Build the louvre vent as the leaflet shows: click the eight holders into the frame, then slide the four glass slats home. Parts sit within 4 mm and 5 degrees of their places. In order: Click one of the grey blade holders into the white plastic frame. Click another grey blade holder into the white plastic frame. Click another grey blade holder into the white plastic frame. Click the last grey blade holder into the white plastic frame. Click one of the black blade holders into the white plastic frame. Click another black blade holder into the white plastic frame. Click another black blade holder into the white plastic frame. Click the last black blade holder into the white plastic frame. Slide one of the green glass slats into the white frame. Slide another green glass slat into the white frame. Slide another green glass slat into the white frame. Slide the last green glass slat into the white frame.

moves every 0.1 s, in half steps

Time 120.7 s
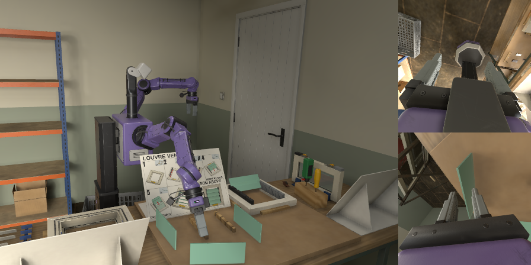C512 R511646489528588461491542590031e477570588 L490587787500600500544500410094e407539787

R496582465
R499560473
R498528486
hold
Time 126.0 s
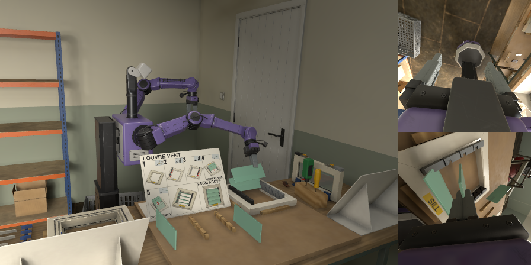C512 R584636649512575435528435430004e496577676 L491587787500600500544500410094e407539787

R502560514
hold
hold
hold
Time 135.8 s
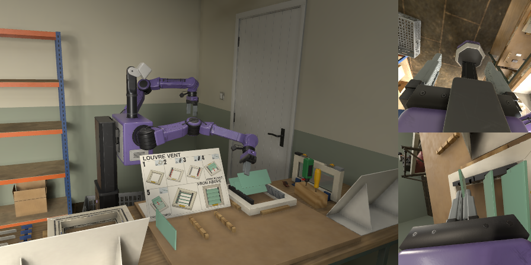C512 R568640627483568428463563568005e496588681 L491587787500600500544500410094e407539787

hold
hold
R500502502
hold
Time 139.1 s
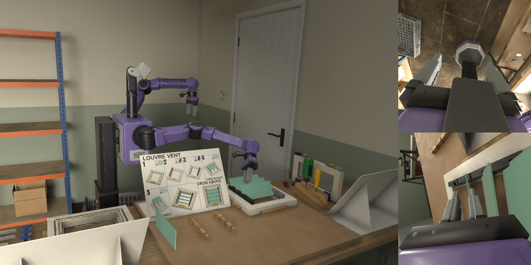C512 R570647623483568429468565569021e499592678 L491587787500600500544500410094e407539787

R473434410512520478500
R466460380517526473500e501450482
R459478363517528471500
R453486362518530469500
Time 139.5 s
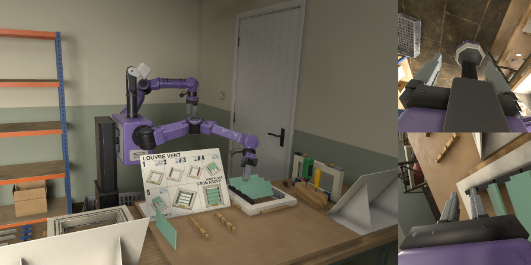C512 R564638605485576437487562578026e498583676 L491586787500600500544500410094e407539787

R445492364518532469500
R436496367520534469500
R427500371521534471500e512456443
R421504374521534473500e511458439
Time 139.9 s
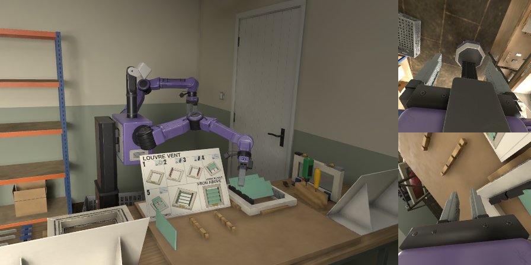C512 R555638584487585448511553584026e500576669 L490587787500600500544500410094e407539787

R413504381521536473500e507456436
R406504386521538475500e504452430
R399502393521538475500e501450425
R392502398520538477500e496450420
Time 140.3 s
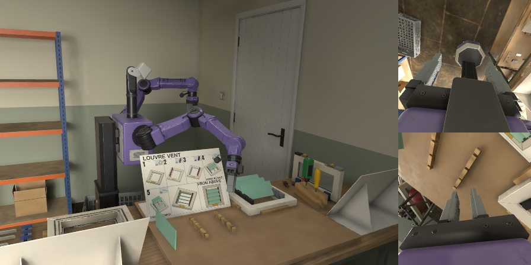C512 R540638567490591460535541585026e501569658 L491587787500600500544500410094e407539787

R387502403520536479500e493450415
R382502410522536481500e487452412
R377502415521536483500e483454410
R373502423521538483500e477458409
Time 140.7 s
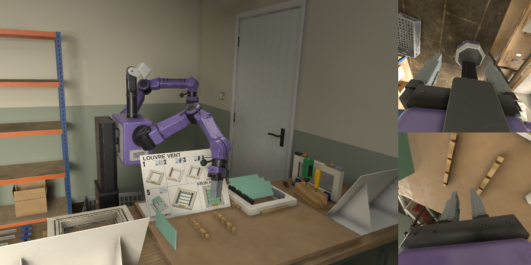C512 R522639553493596472554527580026e499562645 L491587787500600500544500410094e407539787

R368502428521538485500e474462408
R365502434521536487500e470466407
R362502439520536489500e467470409
R362504443520534489500e465476409
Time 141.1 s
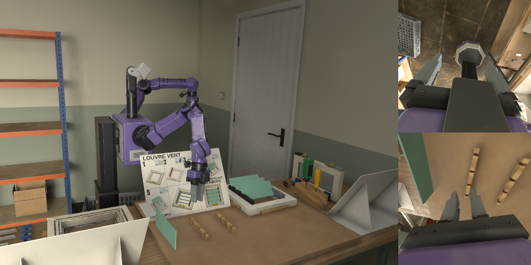C512 R502639543496599484570514570026e495556631 L491586787500600500544500410094e407539787

R359508447520534491500e461482408
R358516453519534493500e462492406
R357526457519532493500e460500406
R376538466517528495500
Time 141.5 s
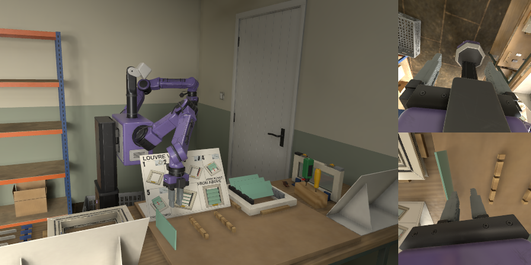C512 R483641536499600494581504559026e488553617 L491587787500600500544500410094e407539787

R406546477513520496500
R442542486508512499500
R473528493
R488514498
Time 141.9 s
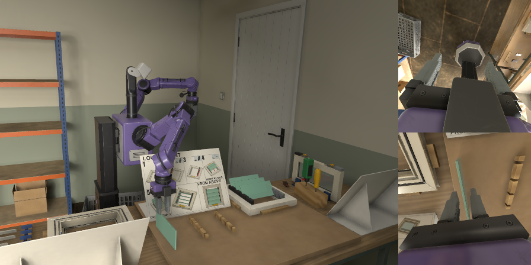C512 R470648533500600501586500551026e485556607 L490586787500600500544500410094e407539787

hold
hold
hold
hold
R498526498500502500500
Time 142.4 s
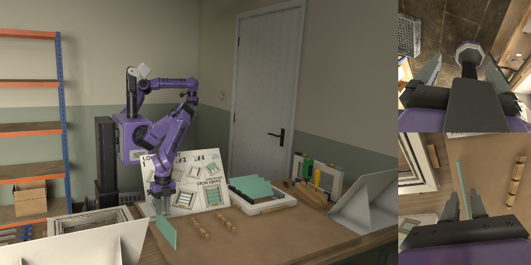C512 R470648533500600500586500551026e485556607 L490586787500600500544500410094e407539787

R498548498500504500500
R496554497
R498540498
hold
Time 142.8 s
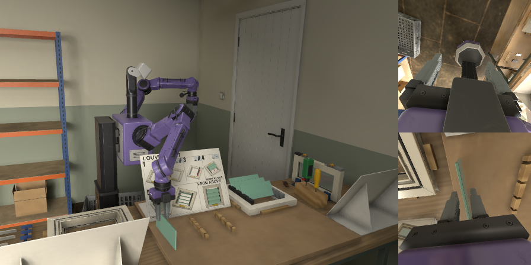C512 R470654533500600501587500550026e485558604 L491587787500600500544500410094e407539787

hold
hold
R500500502498500500474
hold
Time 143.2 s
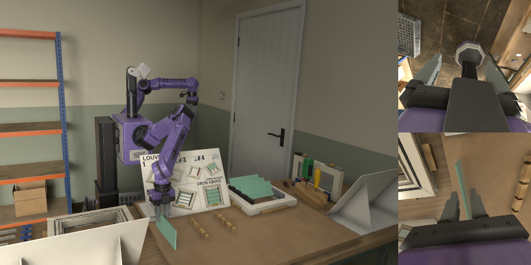C512 R469655533500600500587500550026e485559604 L491587787500600500544500410094e407539787

hold
hold
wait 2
R504474503500502500500
R514448511498506498500
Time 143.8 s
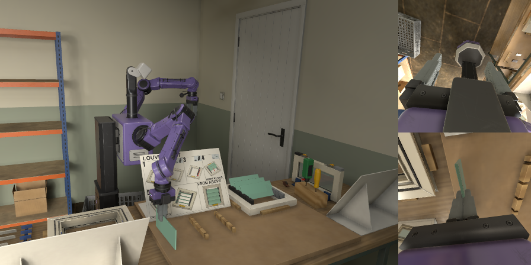C512 R470654533500600500587500549004e485559604 L491587787500600500544500410094e407539787

R543430532494516497500e515466566
R573430558489528494500e525462598
R600442579485538491500e533468622
R616456591484544489500e529474633
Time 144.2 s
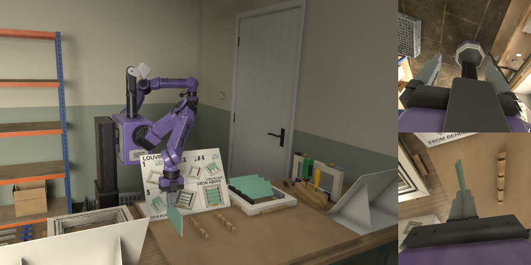C512 R481644541502600494593500536004e488553616 L490586787500600500544500410094e407539787

R621466594486546485500e525482634
R623472595486546485500e517492635
R621472594487546483500e511498632
R623472595487546483500e505506631
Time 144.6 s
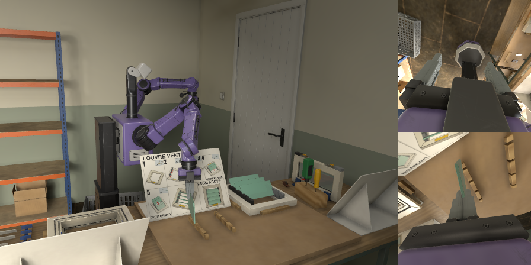C512 R499640555507599485599495512004e492551637 L491586787500600500544500410094e407539787

R623472597487546481500e500512628
R623472597487544481500e495520623
R623474595487544479500e491528618
R623472595488544478500e488534612
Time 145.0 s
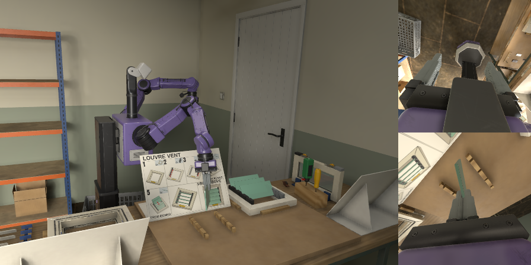C512 R519636569512596476598485489004e492554657 L491587787500600500544500410094e407539787

R621472594490544476500e486538603
R623472597490544476500
R621472596490544476500
R623472595490542476500e487548575
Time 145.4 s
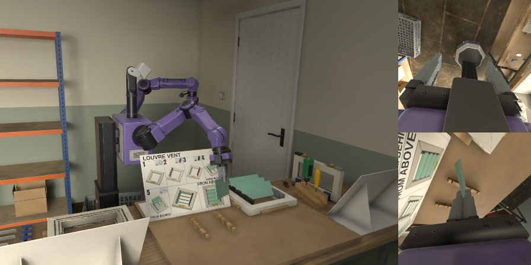C512 R535632582516593468592474470004e490560672 L491587787500600500544500410094e407539787

R623474595490542474500e491552565
R623478595491542472500e494556556
R623488597491542470500e498560548
R623498597491542470500e504564537
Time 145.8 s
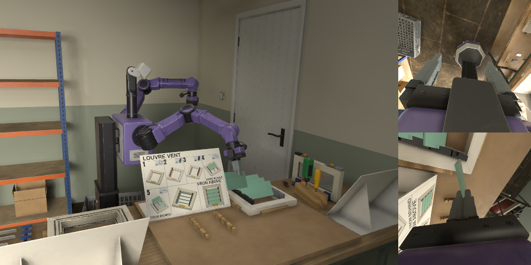C512 R557629598520588458576459450004e489568681 L491587787500600500544500410094e407539787

R623508597493540468500e509568528
R623512597494540466500e515570519
R623516595494538466500e519568507
R621520594494538466500e525572496
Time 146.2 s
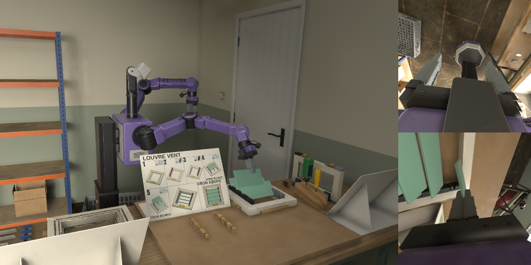C512 R574630611524584451558447438004e491579685 L491587787500600500544500410094e407539787

R613540587493534468500
R598562576495530471500
R570574555496520477500
R543572532498512486500
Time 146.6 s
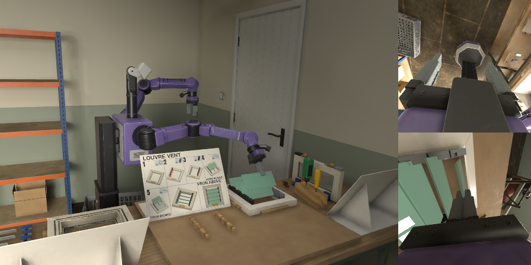C512 R590638623527578444539438432004e496590682 L491587787500600500544500410094e407539787

R520550514
R506526503
hold
hold
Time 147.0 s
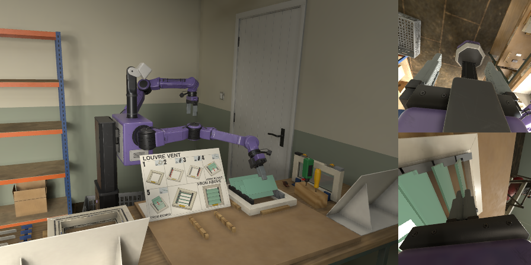C512 R593644625529577443535437431004e497594681 L491587787500600500544500410094e407539787

hold
hold
R503504494501500496500
R504508489501498492500
R504510487
